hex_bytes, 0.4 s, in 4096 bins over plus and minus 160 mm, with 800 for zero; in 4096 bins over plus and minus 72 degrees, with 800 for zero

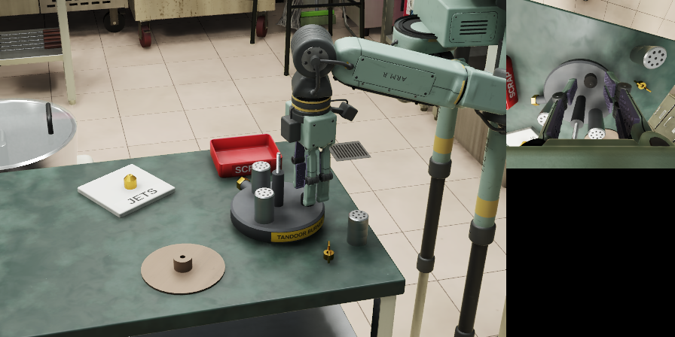R 97 735 1242, 0 100 0, 44 0 -90, 46. Base. Camera 803, 0 49 87, 100 0 0

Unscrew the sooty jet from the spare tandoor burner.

7FE7FF8928008008009E4800800800
